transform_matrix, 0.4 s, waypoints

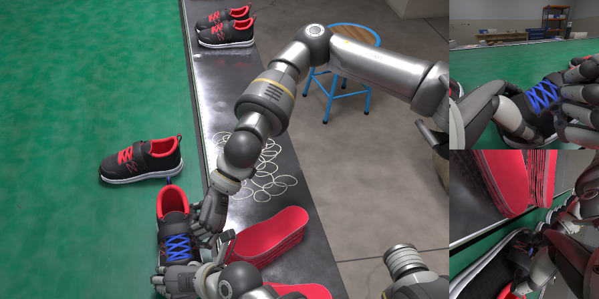R 770 -140 61, 71 -16 -68, -5 96 -28, 25, tips 13 13 90, 14 65 92, 5 37 63, -8 34 56, -18 33 50. L 801 -74 25, 1 -62 -79, -100 -1 0, 76, tips 14 4 105, 17 -84 106, 3 -84 105, -10 -88 103, -23 -82 89. Camera 773 378 788, -10 -71 -70, -99 14 0
right matrix: -0.701 -0.050 0.711 0.770 -0.230 0.960 -0.160 -0.140 -0.674 -0.276 -0.685 0.061; gripper: 0.025; thumb: 0.013 0.013 0.090; index: 0.014 0.065 0.092; middle: 0.005 0.037 0.063; ring: -0.008 0.034 0.056; little: -0.018 0.033 0.050
left matrix: 0.003 -1.000 0.009 0.801 -0.786 -0.008 -0.619 -0.074 0.619 -0.005 -0.786 0.025; gripper: 0.076; thumb: 0.014 0.004 0.105; index: 0.017 -0.084 0.106; middle: 0.003 -0.084 0.105; ring: -0.010 -0.088 0.103; little: -0.023 -0.082 0.089

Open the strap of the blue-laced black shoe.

right matrix: -0.701 -0.049 0.711 0.770 -0.230 0.960 -0.160 -0.140 -0.675 -0.276 -0.684 0.061; gripper: 0.019; thumb: 0.014 0.018 0.090; index: 0.014 0.059 0.092
left matrix: 0.005 -1.000 0.008 0.801 -0.785 -0.008 -0.619 -0.074 0.619 -0.003 -0.785 0.025; gripper: 0.061; thumb: 0.012 -0.036 0.103; index: 0.017 -0.062 0.108; middle: 0.003 -0.073 0.105; ring: -0.010 -0.085 0.104; little: -0.023 -0.081 0.089
